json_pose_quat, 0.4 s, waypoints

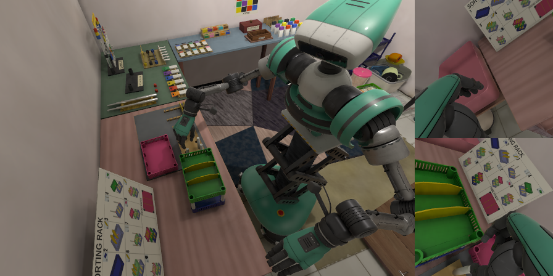R 568 -121 177, 1 1 -100, 81 59 1, 23, tips 15 20 125, 15 73 125, 6 43 74, -10 40 66, -21 39 60. L 426 418 236, 0 -1 -100, -100 1 0, 96, tips 15 12 123, 21 -106 124, 4 -106 125, -13 -107 122, -28 -104 102. Base. Camera 668 486 907, -20 -62 -76, -94 35 -4
{"right": {"position": [0.568, -0.121, 0.177], "rotation": [0.004, 0.453, 0.891, 0.005], "gripper": 0.023, "thumb": [0.015, 0.020, 0.125], "index": [0.015, 0.073, 0.125], "middle": [0.006, 0.043, 0.074], "ring": [-0.010, 0.040, 0.066], "little": [-0.021, 0.039, 0.060]}, "left": {"position": [0.426, 0.418, 0.236], "rotation": [0.004, 0.705, -0.709, 0.002], "gripper": 0.096, "thumb": [0.015, 0.012, 0.123], "index": [0.021, -0.106, 0.124], "middle": [0.004, -0.106, 0.125], "ring": [-0.013, -0.107, 0.122], "little": [-0.028, -0.104, 0.102]}, "base": [0.000, 0.000, 0.000]}

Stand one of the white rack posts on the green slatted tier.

{"right": {"position": [0.570, -0.152, 0.132], "rotation": [0.001, 0.515, 0.857, -0.002], "gripper": 0.024, "ring": [-0.010, 0.040, 0.067]}}
